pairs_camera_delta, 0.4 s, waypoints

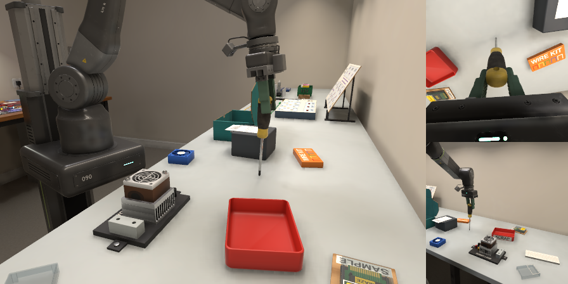R 130 -82 646, 14 96 22, 47 -26 84, 31. Camera 1089, -1 -96 -29

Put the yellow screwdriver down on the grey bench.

position x=+28 y=+10 z=-12 rotation rx=+4.8 ry=-3.2 rz=+9.1 grip=-2
